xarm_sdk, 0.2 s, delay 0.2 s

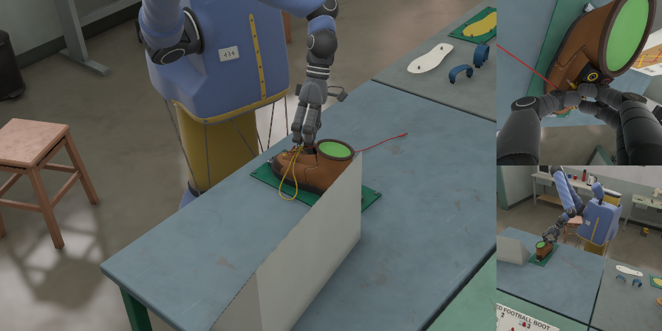R 732 -128 921, 24 -39 -89, 57 -69 45, 0, tips 0 -8 158, 15 7 160, -15 10 159. Base. Camera 1942 -880 1911, -73 35 -59, 49 87 -9
arm.set_servo_cartesian([732.0, -127.9, 920.5, 153.1, 3.3, 37.7])
arm.set_gripper_position(0)
arm.move_thumb(0.0, -7.8, 157.6)
arm.move_index(15.2, 6.8, 159.8)
arm.move_middle(-15.2, 10.1, 159.0)
base.move(0.0, 0.0, 0.0)

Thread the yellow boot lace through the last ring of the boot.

arm.set_servo_cartesian([732.2, -128.2, 921.2, 153.1, 3.3, 37.7])
arm.set_gripper_position(46)
arm.move_thumb(0.0, -15.8, 158.6)
arm.move_index(15.2, 16.4, 160.6)
arm.move_middle(-15.2, 13.9, 160.0)
